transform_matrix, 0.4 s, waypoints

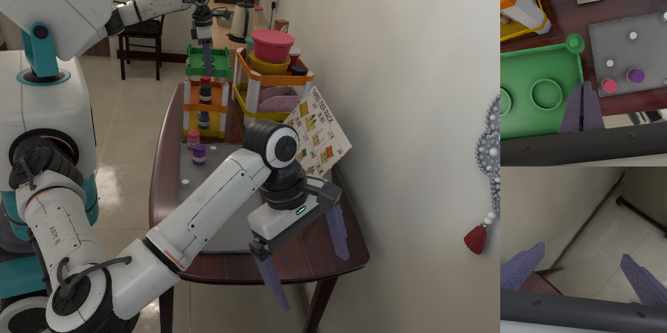R 427 -545 1110, 33 -26 -91, -94 -22 -27, 128. L 590 395 1069, 16 -6 -99, -32 -95 1, 2. Base. Camera 94 -864 1626, 41 71 -58, 90 -42 12
right matrix: 0.130 -0.936 0.328 0.427 -0.938 -0.223 -0.264 -0.545 0.320 -0.274 -0.907 1.110; gripper: 0.128
left matrix: 0.933 -0.324 0.160 0.590 -0.317 -0.946 -0.064 0.395 0.172 0.009 -0.985 1.069; gripper: 0.002
base: 0.000 0.000 0.000

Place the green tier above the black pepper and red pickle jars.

right matrix: 0.130 -0.936 0.328 0.427 -0.938 -0.223 -0.264 -0.546 0.320 -0.273 -0.907 1.109
left matrix: 0.933 -0.320 0.164 0.594 -0.316 -0.947 -0.050 0.416 0.172 -0.005 -0.985 1.054; gripper: 0.000
